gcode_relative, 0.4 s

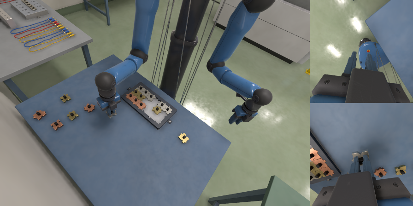R 450 -289 90, 0 0 -100, 77 -64 0, 13. L 328 364 88, 0 0 -100, 24 -97 0, 28. Base. Camera 834 -70 791, -58 -2 -81, -20 97 12

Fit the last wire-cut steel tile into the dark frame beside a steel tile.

T1 G91 G1 X-56.1 Y66.3 Z-0.3 A0.1 B0.2 C36.4 S0.0
